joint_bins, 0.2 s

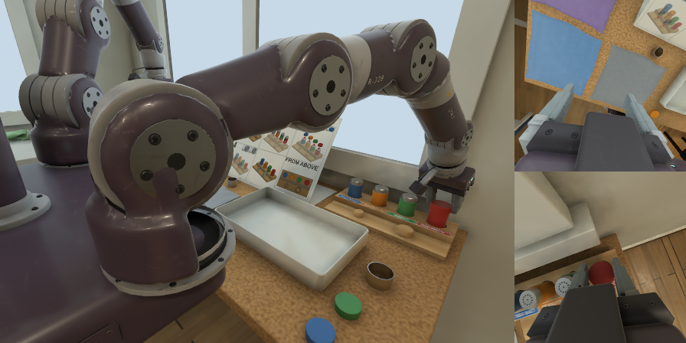R joints 14 72 -5 58 5 25 -8, 708 -346 91, 49 -9 -87, -18 -98 0, 45. L joints 40 26 -12 117 3 44 -33, 362 432 246, 8 2 -100, 18 -98 0, 94. Torso joints 710. Base. Camera -31 -401 393, 67 65 -37, 70 -71 2

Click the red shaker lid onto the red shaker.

128 126 128 129 128 129 128 95 128 128 128 128 128 128 128 255 128 128 128 128
